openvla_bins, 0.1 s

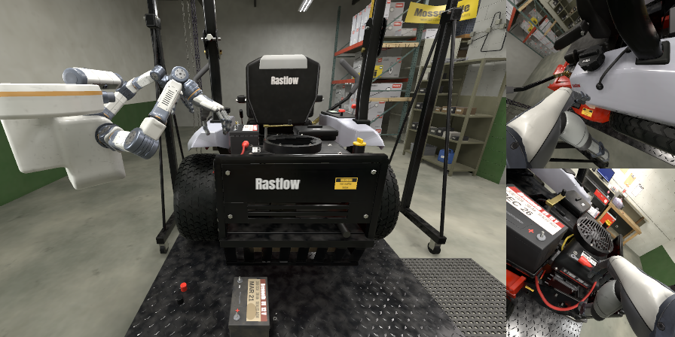R -137 -141 864, 7 94 33, 100 -6 -4, 51, tips 15 14 124, 21 80 125, 4 80 125, -13 81 122, -28 83 109. L -391 -318 1276, 1 94 33, -72 24 -65, 96, tips 15 12 123, 21 -106 124, 4 -106 125, -13 -107 122, -28 -104 102. Camera 1476, -1 -94 -33

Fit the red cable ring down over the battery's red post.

145 124 132 128 131 133 136 128 128 128 128 128 128 128 128 128 128 128 128 128 128 128 128 128 128 128 128 128 255 128 128 128 128 128 128 128 128 128 128 128 128 128 128 128
